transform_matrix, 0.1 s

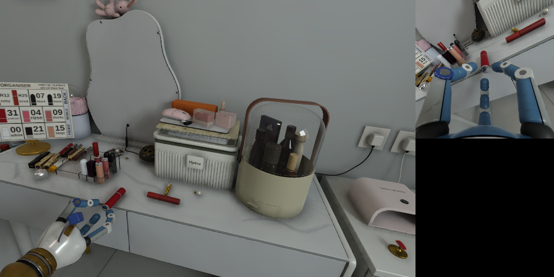R 446 -122 20, 81 58 -11, 22 -47 -85, 31, tips 0 -24 147, 20 12 146, -20 11 146. Base. Camera 337 -591 419, 65 66 -39, 74 -67 9
matrix: 0.543 0.222 0.810 0.446 -0.667 -0.471 0.577 -0.122 0.509 -0.854 -0.108 0.020; gripper: 0.031; thumb: 0.000 -0.024 0.147; index: 0.020 0.012 0.146; middle: -0.020 0.011 0.146
base: 0.000 0.000 0.000

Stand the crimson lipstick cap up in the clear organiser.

matrix: 0.547 0.223 0.807 0.449 -0.667 -0.466 0.581 -0.119 0.506 -0.856 -0.106 0.017; gripper: 0.032; thumb: 0.000 -0.024 0.146; index: 0.021 0.012 0.146; middle: -0.021 0.011 0.146
